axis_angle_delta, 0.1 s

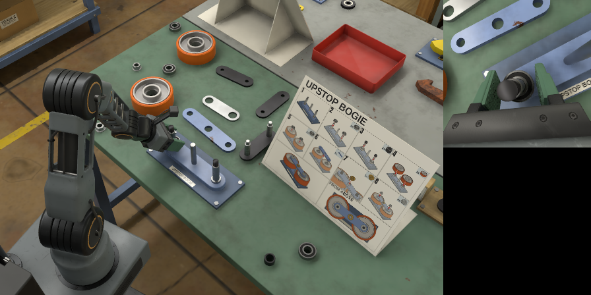R 494 11 62, 58 -40 -70, -57 -82 0, 51. Base. Camera -301 -586 1229, 55 30 -78, 48 -88 0

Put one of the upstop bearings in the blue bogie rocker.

position: 0.0 0.0 0.0; gripper: 6.1
base: 0.0 0.0 0.0
